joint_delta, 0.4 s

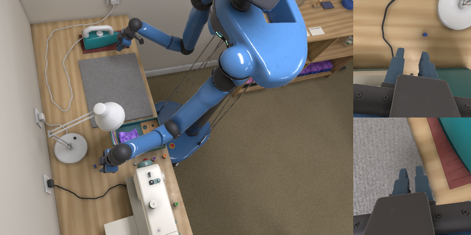R joints 17 -7 120 4 -90 -11, 458 -311 1019, 40 -4 -91, -9 -100 1, 14. L joints 25 31 94 11 -105 -26, 613 424 1143, 37 -3 -93, -8 -100 -1, 28. Torso joints 831. Base. Camera 562 700 2375, -24 -35 -91, -96 20 19

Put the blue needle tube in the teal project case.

L500523331552603341501 B500500500
